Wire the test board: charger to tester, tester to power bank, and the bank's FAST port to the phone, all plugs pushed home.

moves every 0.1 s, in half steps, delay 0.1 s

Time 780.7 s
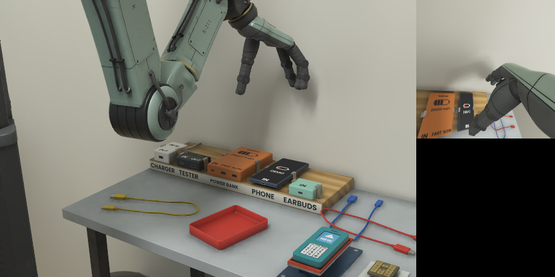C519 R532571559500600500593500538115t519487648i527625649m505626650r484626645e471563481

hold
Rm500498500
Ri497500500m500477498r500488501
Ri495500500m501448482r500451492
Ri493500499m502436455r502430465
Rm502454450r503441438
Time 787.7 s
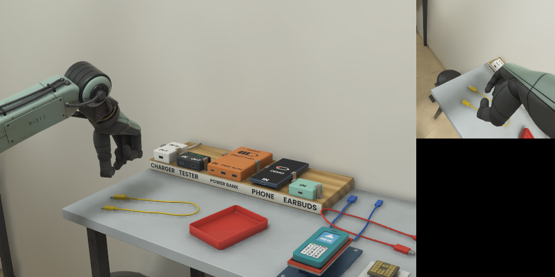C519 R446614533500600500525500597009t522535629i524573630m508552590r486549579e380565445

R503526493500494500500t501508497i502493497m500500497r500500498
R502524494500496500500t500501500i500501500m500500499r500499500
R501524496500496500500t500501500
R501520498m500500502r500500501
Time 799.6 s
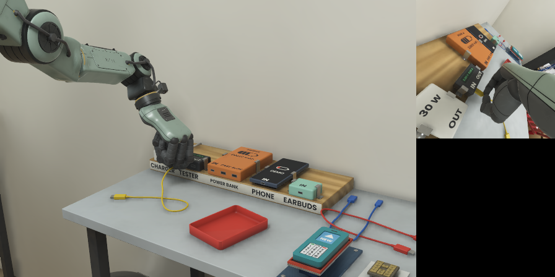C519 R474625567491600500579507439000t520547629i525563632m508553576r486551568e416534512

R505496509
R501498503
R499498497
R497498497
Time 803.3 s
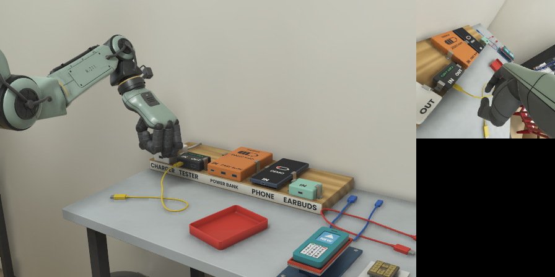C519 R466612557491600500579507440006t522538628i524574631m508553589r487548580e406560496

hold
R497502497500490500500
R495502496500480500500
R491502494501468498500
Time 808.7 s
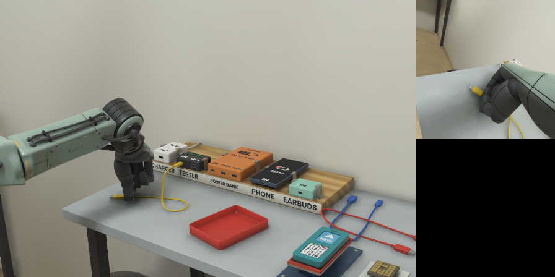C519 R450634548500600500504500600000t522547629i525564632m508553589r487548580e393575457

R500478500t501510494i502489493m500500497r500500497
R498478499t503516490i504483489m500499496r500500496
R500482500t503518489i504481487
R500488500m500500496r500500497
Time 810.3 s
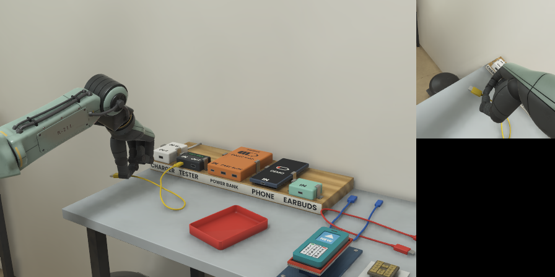C519 R450622551498600500540500592000t522547629i525563632m508554576r486551567e389575455

R502500518502556501500
R502500516502556501500
R502500518504554501500
R502502518504554501500
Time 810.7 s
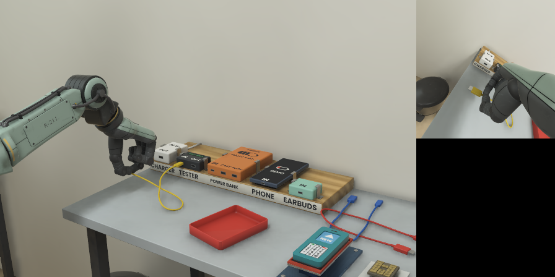C519 R451622555497600503574500567000t522547629i525563632m508554576r486551567e388575457

R500502517502556501500
R500500517502558501500
R502500518502560501500
R502502518502558501500
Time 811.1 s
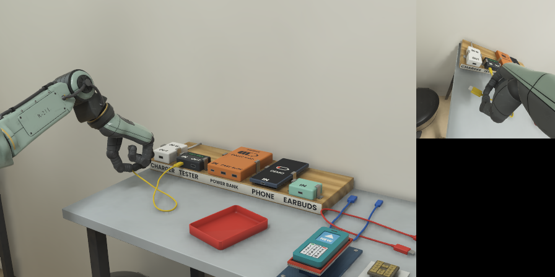C519 R451622559498600506596500529000t522547629i525563632m508554576r486551567e390574465

R502500518502556501500
R500500515502552501500
R500500515502548501500
R501500513502544501500
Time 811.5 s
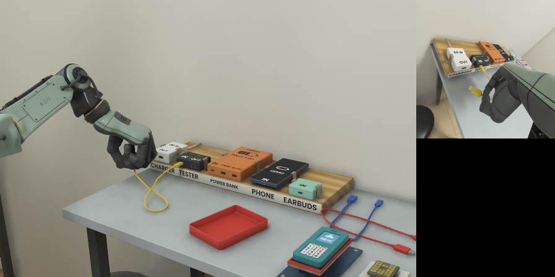C519 R451622562501600509599500488000t522547629i525563632m508554576r486551567e392571477

R499500513502542501500
R499500513500538500500
R502500512500534500500
R502500512500532500500
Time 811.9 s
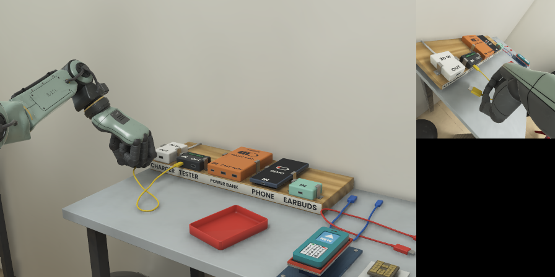C519 R452622565504600509591500458000t522547629i525563632m508554576r486551567e394566488

R502502512500528500500
R506504517501522498500
R511506521502516501500
R515504523502508501500
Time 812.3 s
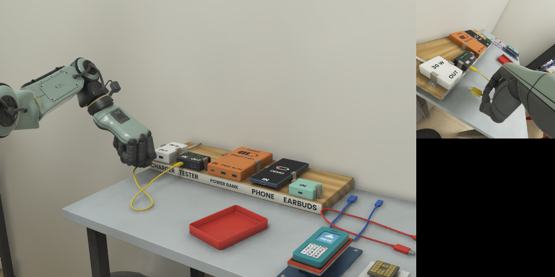C519 R453623568506599509581500441000t522547629i525563632m508554576r486551567e397561497

R515504521500502500500
R513502516
R509500510
R506500507
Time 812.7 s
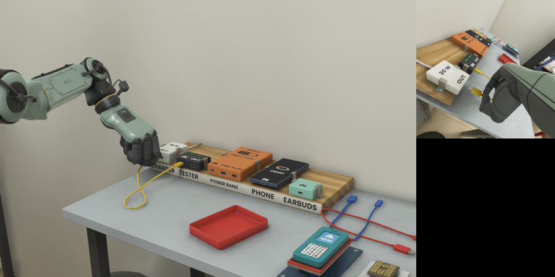C519 R456624573506599509579500439000t522547629i525563632m508554576r486551567e399558502

hold
hold
hold
R502498501500502500500
R503498503497502501500
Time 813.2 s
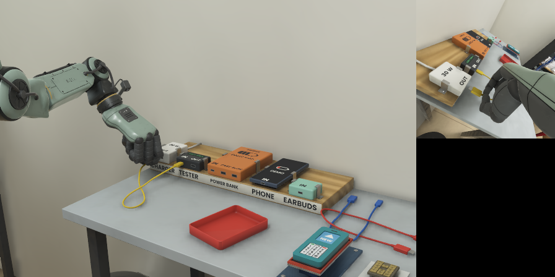C519 R456624573506599509579501439000t522547629i525563632m508554576r486551567e400557502

R504500506
R506500507
R504500506
R504498506
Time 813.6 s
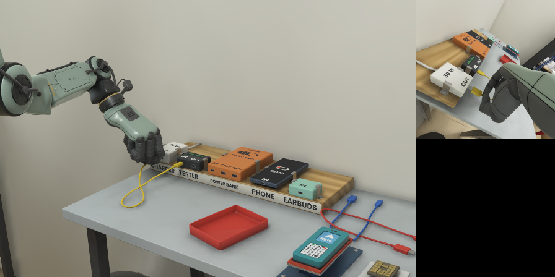C519 R457624575506600508579500439000t522547629i525563632m508554576r486551567e401556505

R506498507
R506498507
R503498508
hold
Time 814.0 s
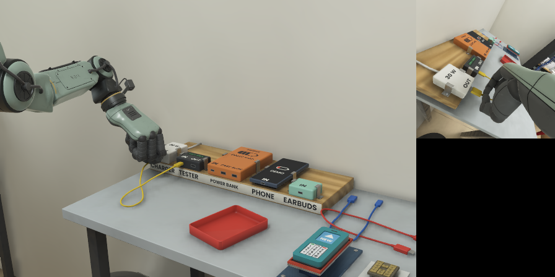C519 R458624575506600507579500439000t522548629i525563632m508554576r486551567e401555506

R504498506
hold
hold
R504498510
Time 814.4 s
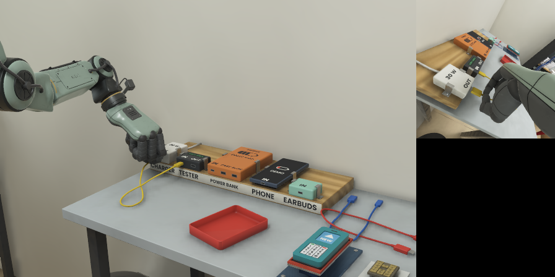C519 R458624575506600507579500439000t522548629i525563632m508554576r486551567e401554506

R506500513
R509498514
R509496516
R510496519
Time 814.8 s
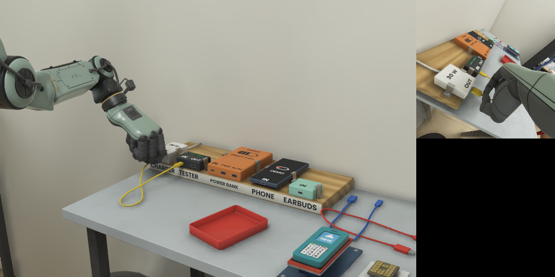C519 R458624576506600507579500438000t521548629i525563632m508554576r486551567e402553507

R512496520
R510496517
R510494517
R510494517
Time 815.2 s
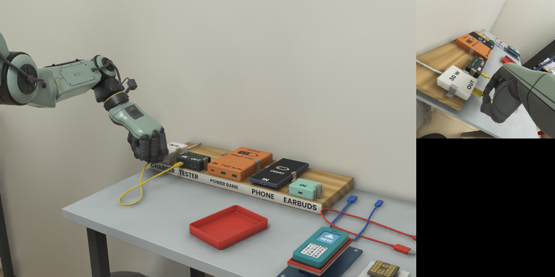C519 R459624577505600507579500438000t520548629i525563632m508554576r486551567e402552509

hold
R506496511
R502498505
R500498500
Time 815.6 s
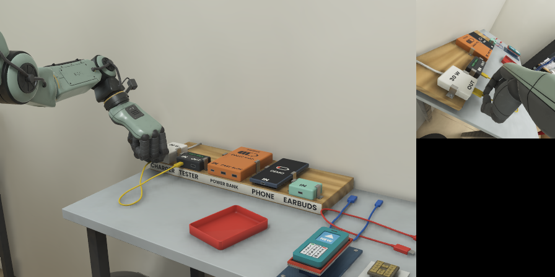C519 R459624577506600507579500438000t520548629i525563632m508554576r486551567e402553508

R498500495
R496500494
R498500495
hold
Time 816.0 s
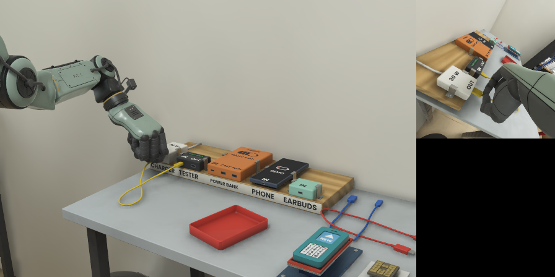C519 R459624577506600508579500439000t521547629i525563632m508554576r486551567e402554507

hold
hold
R497500497t503512492i503488490m500499503r500499503
Rt502501497i500501496m500498509r500497507
Rt501492500i499510498r500496509
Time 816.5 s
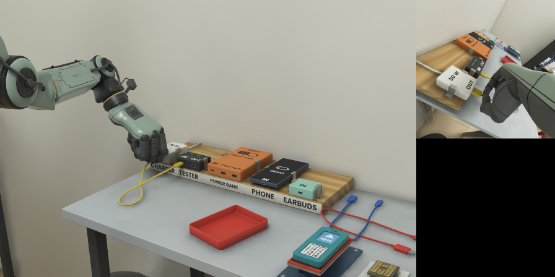C519 R459624577506600508579500439000t522547629i525563632m508553578r487550569e402554507

Rt500490501i498512500r500498508
Rt500491501i499509501m500500503r500500506
Rt500497500m499500503
Rm499500505r500501502
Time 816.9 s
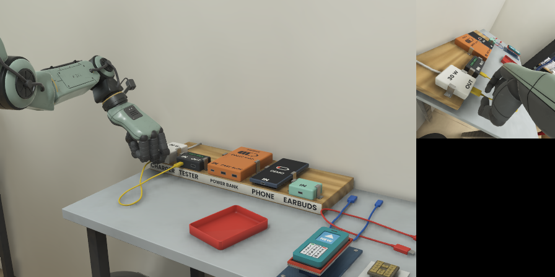C519 R458624576506600508579500439006t522538629i524574630m508552586r487548579e402554507

R500498500
R496484494
R496468488
R515456478500496500500
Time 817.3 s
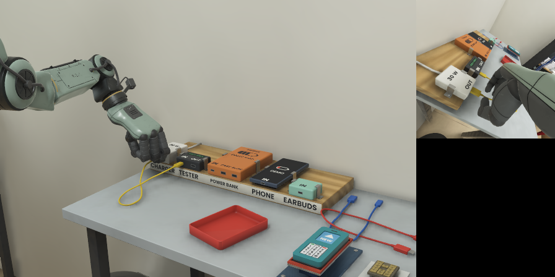C519 R458621576506600508579500439006t522538629i524575630m508552590r487548580e401555505

R543450468500490500500
R574466450499484502500
R598486438497480501500
R607500430498478499500
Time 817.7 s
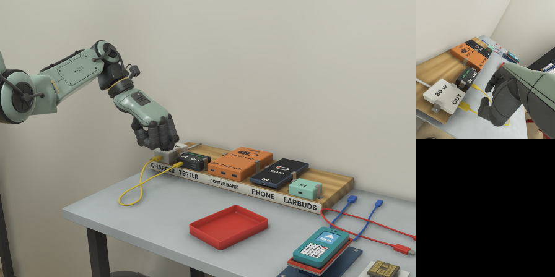C519 R470613567504600508584501446006t522538629i524575630m508552590r487548580e405560496

R605502430498478499500
R605502430498478499500
R605502430501478498500
R605502430501478498500
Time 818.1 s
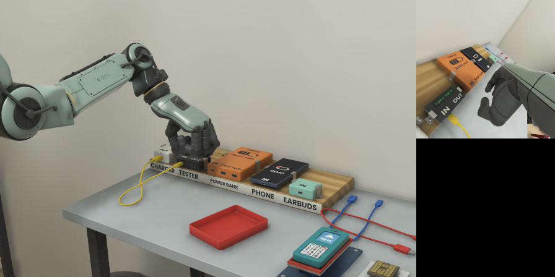C519 R493613552502600507592501461006t522539629i524575630m508552590r487548580e412563485

R605504430498478499500
R605504430498478499500
R604502432499478497500
R601502435499480497500
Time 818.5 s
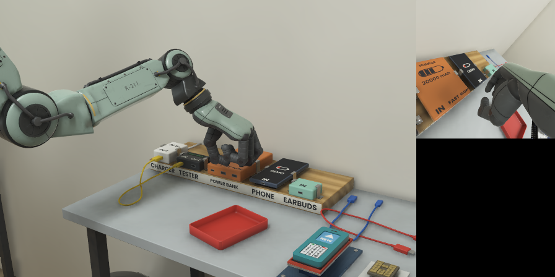C519 R516614537501600507597501478006t522539629i524575630m508552590r487548580e421562479

R596500437501480498500
R590502441501482498500
R583502447499484497500
R575504452499484497500
